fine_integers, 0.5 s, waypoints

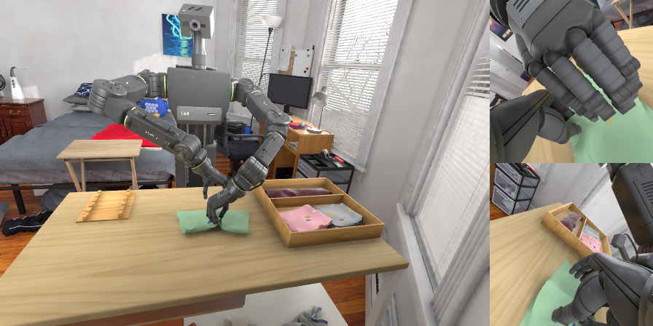R 489 31 72, 2 0 -100, 11 99 0, 62, tips 12 2 104, 18 77 105, 3 76 105, -11 77 102, -23 77 91. L 569 22 34, 0 0 -100, 12 99 0, 0, tips 14 -33 104, 18 -45 106, 4 -44 106, -11 -39 102, -23 -40 92. Base. Camera 1226 -97 499, -89 26 -37, 25 96 8
48918,3051,7246,1697,31176,45,6198,1244,203,10449,1753,7680,10540,311,7642,10486,-1066,7677,10244,-2274,7709,9073,56906,2243,3403,1830,31326,13,0,1383,-3253,10402,1791,-4520,10615,440,-4423,10558,-1095,-3876,10192,-2348,-4006,9193,0,0,0

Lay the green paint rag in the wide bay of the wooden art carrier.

49355,3144,5446,1683,30966,112,6222,1256,159,10444,1749,7698,10538,314,7660,10487,-1063,7696,10243,-2267,7665,9093,56906,2243,5403,1817,31336,33,0,1891,-7048,7968,1528,-2003,9261,438,-3182,9852,-1089,-3859,10183,-2329,-4098,9193,0,73,1
